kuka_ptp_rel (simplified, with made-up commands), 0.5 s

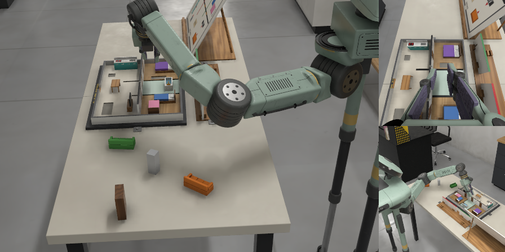R joints -33 92 65 89 70 85 30, 752 -222 133, 0 -58 -82, -100 0 0, 24. Torso joints 556. Camera 661 1231 838, -1 -83 -56, -100 4 -3

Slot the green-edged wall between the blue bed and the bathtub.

PTP_REL {A1 0.60, A2 1.32, A3 0.46, A4 19.17, A5 2.36, A6 -7.15, A7 -19.23}
SET_torso({t1 0.9})
